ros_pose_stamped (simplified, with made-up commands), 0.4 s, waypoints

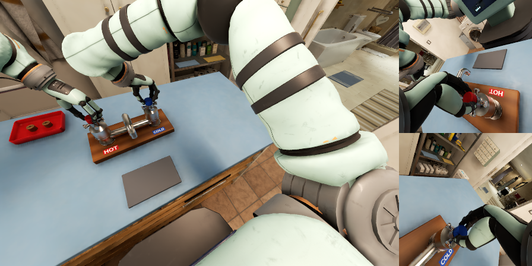R 557 -91 146, 0 0 -100, 25 -97 0, 19, tips 13 23 104, 20 54 105, 5 55 105. L 547 90 145, 0 0 -100, 51 86 0, 19, tips 14 -24 104, 20 -55 105, 5 -56 105. Base. Camera 149 -40 466, 49 -36 -79, -49 -87 8
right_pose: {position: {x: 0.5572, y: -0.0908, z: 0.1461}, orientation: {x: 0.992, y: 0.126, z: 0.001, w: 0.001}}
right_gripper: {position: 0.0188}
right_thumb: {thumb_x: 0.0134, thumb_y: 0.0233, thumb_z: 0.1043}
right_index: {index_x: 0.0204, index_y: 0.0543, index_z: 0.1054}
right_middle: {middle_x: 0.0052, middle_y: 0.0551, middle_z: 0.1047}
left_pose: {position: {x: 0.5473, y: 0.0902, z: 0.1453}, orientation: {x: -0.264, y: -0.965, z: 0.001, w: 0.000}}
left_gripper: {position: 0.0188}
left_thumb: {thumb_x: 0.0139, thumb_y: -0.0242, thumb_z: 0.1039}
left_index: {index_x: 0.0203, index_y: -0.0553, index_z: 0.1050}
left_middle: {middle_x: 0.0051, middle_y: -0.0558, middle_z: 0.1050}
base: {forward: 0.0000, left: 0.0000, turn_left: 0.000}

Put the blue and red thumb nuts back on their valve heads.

right_pose: {position: {x: 0.5573, y: -0.0904, z: 0.1461}, orientation: {x: 0.992, y: 0.127, z: 0.000, w: 0.000}}
right_gripper: {position: 0.0203}
right_thumb: {thumb_x: 0.0133, thumb_y: 0.0220, thumb_z: 0.1043}
right_index: {index_x: 0.0205, index_y: 0.0555, index_z: 0.1054}
right_middle: {middle_x: 0.0052, middle_y: 0.0562, middle_z: 0.1048}
left_pose: {position: {x: 0.5476, y: 0.0898, z: 0.1448}, orientation: {x: -0.263, y: -0.965, z: 0.001, w: 0.001}}
left_gripper: {position: 0.0204}
left_thumb: {thumb_x: 0.0138, thumb_y: -0.0228, thumb_z: 0.1040}
left_index: {index_x: 0.0203, index_y: -0.0565, index_z: 0.1050}
left_middle: {middle_x: 0.0051, middle_y: -0.0569, middle_z: 0.1049}
